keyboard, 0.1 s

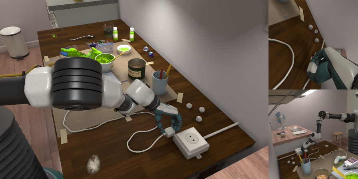R 147 621 492, 18 91 -38, 90 0 43, 32, tips 16 23 124, 21 69 125, 4 70 125, -13 67 122, -28 66 109. Camera 662, 1 65 76, 100 -1 0

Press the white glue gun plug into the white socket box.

> r10 x15
